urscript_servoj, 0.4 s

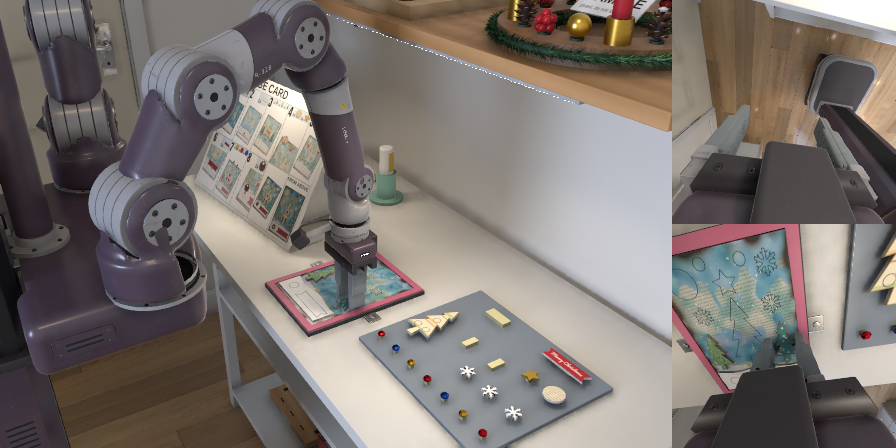R joints -14 34 30 101 1 16 12, 403 -104 808, 0 0 -100, 0 -100 0, 31. L joints 79 8 30 124 0 18 -80, 110 448 901, 0 -1 -100, 0 -100 1, 94. Torso joints 689. Base. Camera -91 -960 1495, 42 77 -48, 87 -49 -3
servoj([-0.2371, 0.5897, 0.5220, 1.7570, 0.0208, 0.2739, 0.2132]) # right
rq_move(170) # right
servoj([1.3849, 0.1453, 0.5219, 2.1619, 0.0066, 0.3211, -1.3911]) # left
rq_move(0) # left
set_torso([0.689])
set_base([0.000, 0.000, 0.0000])

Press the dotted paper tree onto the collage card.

servoj([-0.2353, 0.5845, 0.5196, 1.7594, 0.0177, 0.2801, 0.2140]) # right
rq_move(254) # right
set_base([0.000, 0.000, 0.0001])
